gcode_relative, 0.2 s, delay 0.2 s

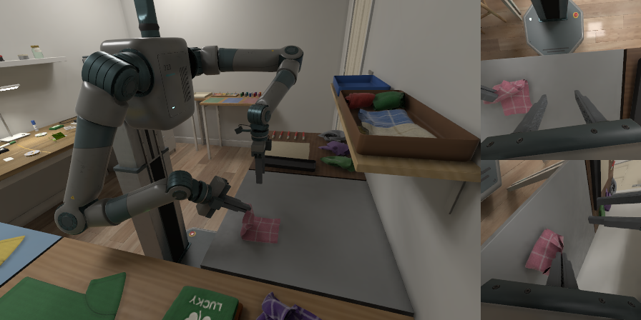R 406 -158 852, 63 48 -61, 49 36 79, 2. L 420 30 877, 1 0 -100, -7 100 0, 70. Camera 591 -768 1377, -27 85 -46, 96 28 -5

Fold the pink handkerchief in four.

T1 G91 G1 X15.2 Y1.9 Z-4.2 A-2.5 B3.9 C-3.5 S1.4
T2 G91 G1 X0.0 Y0.1 Z0.0
